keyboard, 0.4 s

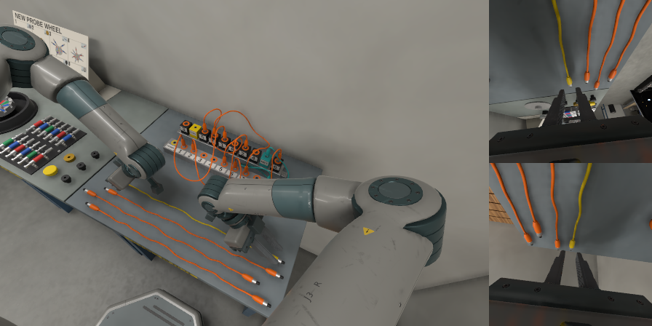R 136 633 172, 63 71 -30, 43 0 90, 27. L -373 631 412, -64 71 30, -43 0 -90, 27. Base. Camera 682, 6 79 61, 100 -8 0

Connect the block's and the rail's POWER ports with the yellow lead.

R> w1 L> f1 w1
